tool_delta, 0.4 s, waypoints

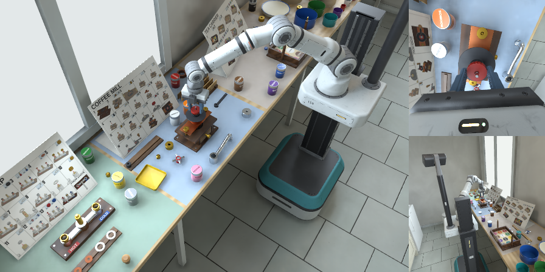R -38 1226 1129, 0 100 0, 94 0 -35, 43. Base. Camera 1410, 0 78 62, 100 0 0

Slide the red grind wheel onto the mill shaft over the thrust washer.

R500500505501500500512 B500500500
